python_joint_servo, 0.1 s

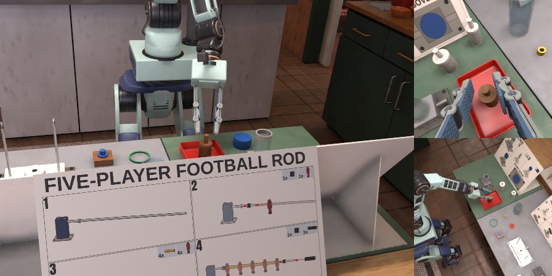R joints 2 19 15 134 -123 26 -38, 550 27 112, 67 -16 -72, -23 -97 0, 35. Torso joints 354. Camera 1568 -290 686, -83 26 -50, 26 96 7
arm.servo_j([0.035, 0.337, 0.269, 2.339, -2.147, 0.448, -0.668])
arm.gripper.move(0.035)
torso.move(0.354)

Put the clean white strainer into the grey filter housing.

arm.servo_j([0.005, 0.325, 0.219, 2.262, -2.003, 0.393, -0.821])
arm.gripper.move(0.049)
